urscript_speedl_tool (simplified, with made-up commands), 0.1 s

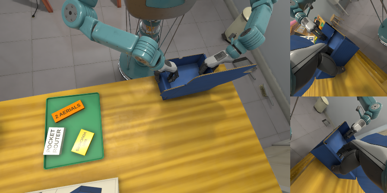R 158 582 282, 6 97 -23, 97 0 24, 36, tips 15 21 124, 21 72 125, 4 72 125. L 378 602 338, 10 97 -22, 97 -5 24, 19, tips 15 -30 124, 21 -64 125, 4 -64 125. Base. Camera 1449, 12 94 32, 99 -12 0

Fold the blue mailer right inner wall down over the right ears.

right: speedl(in_tool([0.004, -0.005, 0.012, 0.00, 0.00, 0.00]), a=5)
right: rq_move(208)
right: set_thumb([0.000, 0.021, -0.009])
right: set_index([-0.009, -0.023, -0.008])
right: set_middle([0.000, -0.009, -0.011])
left: speedl(in_tool([-0.002, 0.006, 0.001, 0.00, 0.00, 0.00]), a=5)
left: rq_move(205)
left: set_thumb([0.000, 0.000, 0.000])
left: set_index([0.000, 0.000, 0.000])
left: set_middle([0.000, 0.000, 0.000])
set_base([0.000, 0.000, 0.00])
